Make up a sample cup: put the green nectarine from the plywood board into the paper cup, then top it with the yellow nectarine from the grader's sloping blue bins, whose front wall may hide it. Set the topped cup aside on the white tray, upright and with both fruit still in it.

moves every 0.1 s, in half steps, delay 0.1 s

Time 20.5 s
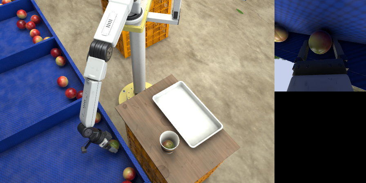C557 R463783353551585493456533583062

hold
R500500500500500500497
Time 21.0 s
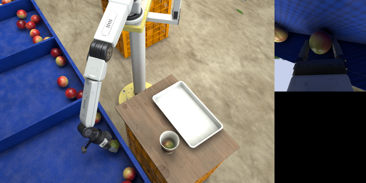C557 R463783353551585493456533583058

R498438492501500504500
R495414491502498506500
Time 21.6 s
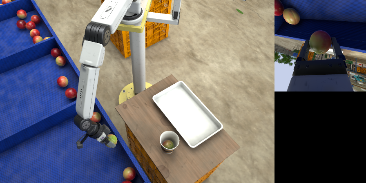C557 R463757350544589493451531581057

R585458506485468537500
R596484509481464538500
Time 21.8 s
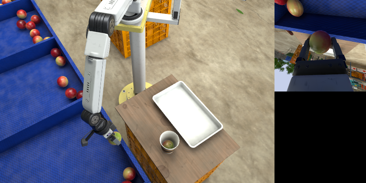C557 R471750351534594492440528575057

R598500511478460535500
R600504510475458532500
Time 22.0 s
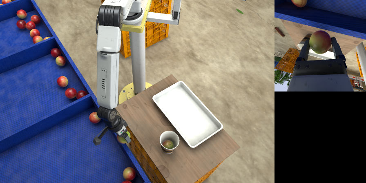C557 R481750352522597489427524564057

R600504510474458528500
R600504510471458524500
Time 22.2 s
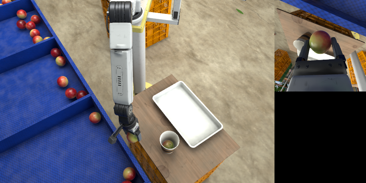C557 R491750353513598483415520549057

R602504508468458519500
R603504507466456513500
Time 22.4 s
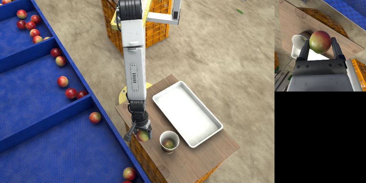C557 R502751354508596474407517533057

R603502507467456509500
R602500508467458507500
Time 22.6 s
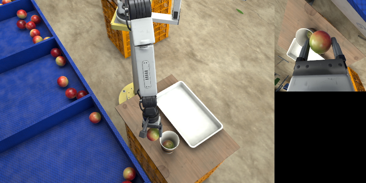C557 R513751354509593464402515516057

R589500507470464504500
R572500505477472500500
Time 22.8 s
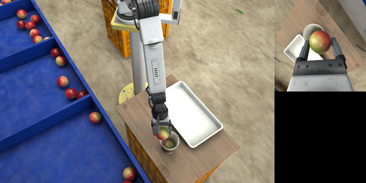C557 R523751355512588454401514499057

R547500504487482499500
R521500503494492500500
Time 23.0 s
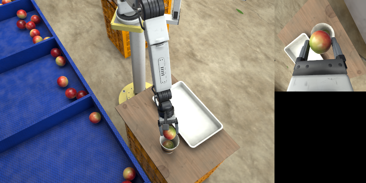C557 R530751356517585449401513489057

hold
hold
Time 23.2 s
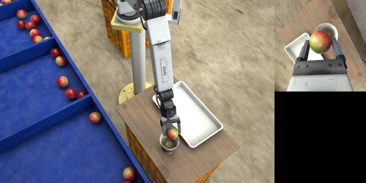C557 R531751356518584448402513487057

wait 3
R498500499
hold
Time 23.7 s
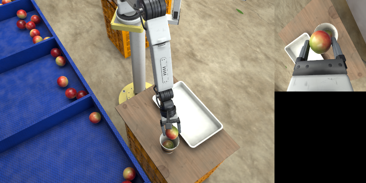C557 R531751356518584448402513487057

hold
hold
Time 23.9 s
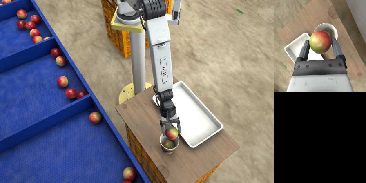C557 R531751356518584449402513487057

R499516490
R498534484
R498542486
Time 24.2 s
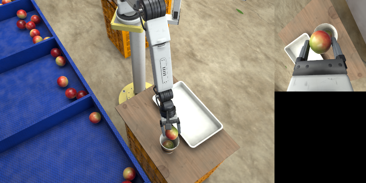C557 R531753355518584448402513487057

R500540494
R499536498
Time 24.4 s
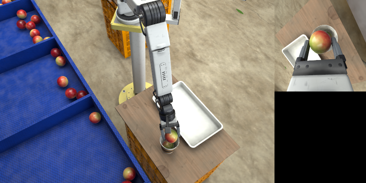C557 R531757353518584449402513487057

R500530500
R500518500
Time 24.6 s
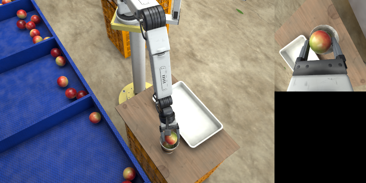C557 R531761353518584448402513487057

hold
hold
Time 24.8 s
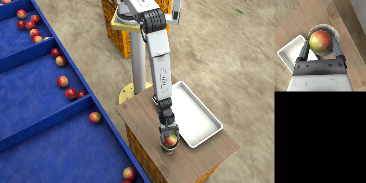C557 R531763353518584448402513487057

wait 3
R501498502
hold
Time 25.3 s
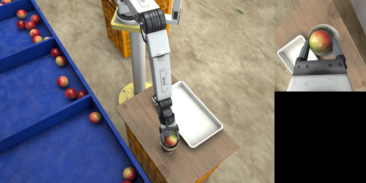C557 R531763353518584448402513487057

hold
hold
R500500500501500502505
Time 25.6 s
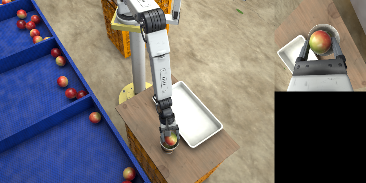C557 R531763353518584448402513487057

hold
R500500500500500500500
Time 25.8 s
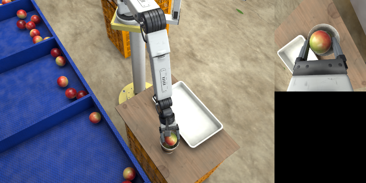C557 R531763353517584449402513487062

hold
R498490501
